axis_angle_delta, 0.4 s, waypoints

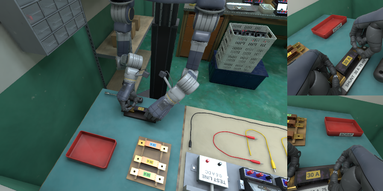R 463 -61 35, 19 32 -93, 86 -51 0, 1, tips 18 34 106, 19 56 108, 6 43 74, -10 40 66, -22 39 60. L 462 36 36, -19 -32 -93, -86 51 0, 1, tips 18 -34 106, 19 -56 108, 7 -44 74, -10 -40 66, -21 -39 60. Base. Camera 847 106 633, -62 -17 -77, -25 97 0

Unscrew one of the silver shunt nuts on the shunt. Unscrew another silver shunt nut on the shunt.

right position: -0.1 0.2 0.0; rotation: 0.00 0.01 1.00 36.8; gripper: 0.0; thumb: 0.1 0.8 -0.4; index: 0.2 -0.8 -0.4; middle: 0.0 0.0 -0.5; ring: 0.0 0.0 -0.5; little: 0.2 0.0 -0.4
left position: 0.0 0.1 -0.1; rotation: 0.00 0.00 1.00 36.8; gripper: 0.0; thumb: 0.1 -0.8 -0.3; index: 0.2 0.8 -0.4; middle: 0.0 0.0 -0.5; ring: 0.0 0.0 -0.5; little: 0.1 -0.1 -0.4
base: 0.0 0.0 0.0
